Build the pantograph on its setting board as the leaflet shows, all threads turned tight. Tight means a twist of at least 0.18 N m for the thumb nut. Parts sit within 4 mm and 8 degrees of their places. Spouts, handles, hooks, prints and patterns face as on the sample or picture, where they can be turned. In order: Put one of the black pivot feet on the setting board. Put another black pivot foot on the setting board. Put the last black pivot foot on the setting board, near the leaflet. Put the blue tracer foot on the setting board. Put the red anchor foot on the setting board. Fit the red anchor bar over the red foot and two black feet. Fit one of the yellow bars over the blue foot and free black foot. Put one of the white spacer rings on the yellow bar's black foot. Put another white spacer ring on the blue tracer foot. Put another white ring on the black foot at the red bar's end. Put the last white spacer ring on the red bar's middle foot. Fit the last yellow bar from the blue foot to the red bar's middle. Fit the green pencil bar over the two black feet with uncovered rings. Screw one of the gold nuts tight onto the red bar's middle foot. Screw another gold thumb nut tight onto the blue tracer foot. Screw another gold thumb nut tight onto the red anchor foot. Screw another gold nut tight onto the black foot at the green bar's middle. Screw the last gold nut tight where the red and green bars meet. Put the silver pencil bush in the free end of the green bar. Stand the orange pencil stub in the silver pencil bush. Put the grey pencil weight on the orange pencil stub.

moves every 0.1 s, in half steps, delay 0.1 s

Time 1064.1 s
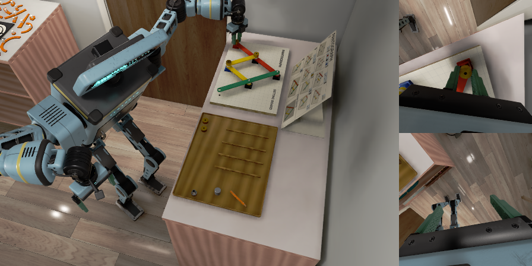C554 R405759375499600501437500422110e328703379 L540803622499600500579500561027e463748619

L500500500500600500500e500502500
L500500500500604500500
L500500500500604500500e500504500
L500500500500604500500
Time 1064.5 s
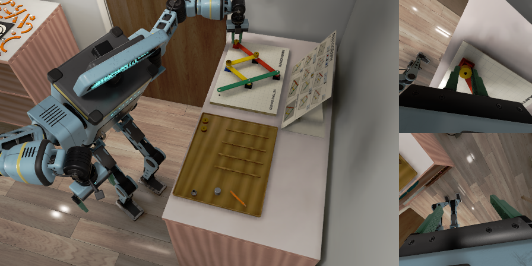C554 R405759375499600501437500422110e328704379 L540803622499600500600500492027e463748618

L500500500500604500500e500502500
L500500500500602500500
L500500500500602500500e500502500
L500500500500604500500
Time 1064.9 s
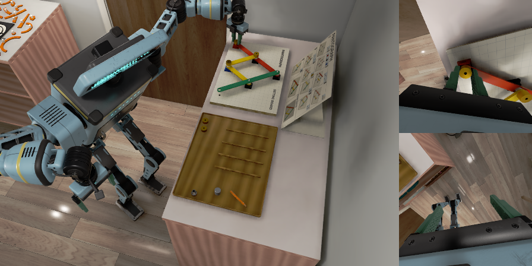C554 R405759375499600501437500422110e328704379 L540803622499600500566500425027e464748618

L500500500500606500500e500504500
L498500499500604500500
L500500500500604500500e500502500
L500500500500604500500
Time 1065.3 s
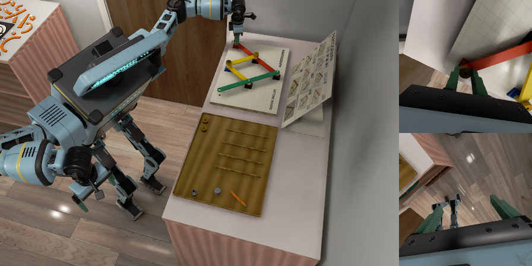C554 R405759375499600501437500422110e328704379 L540803622499600500493500400027e464749618

L500500500500604500500e500504500
L500500500500604500500
L500500500500606500500e500504500
L500500500501604498500
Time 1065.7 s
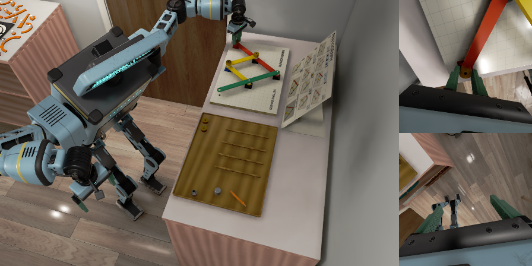C554 R405759375499600501437500422110e328704379 L540803622499600500425499434027e464749618

L500500500501604498500
L500500500500604500505e500504500
L500500500500606500500
L500500500500602500500
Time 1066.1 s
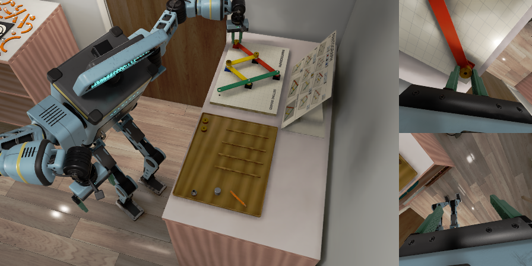C554 R405759375499600501437500422110e328703379 L540803622499600500400499505028e464749619

L499500497502564501500
L499500497
hold
L498500499498502499500
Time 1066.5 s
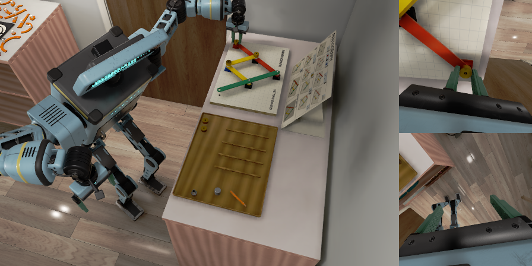C554 R405759375499600501437500422110e328703379 L540803622499600500409499541027e464748618

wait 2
L499500497500540500500e500506500
L499500497500572500500
L500500500500556500500
hold
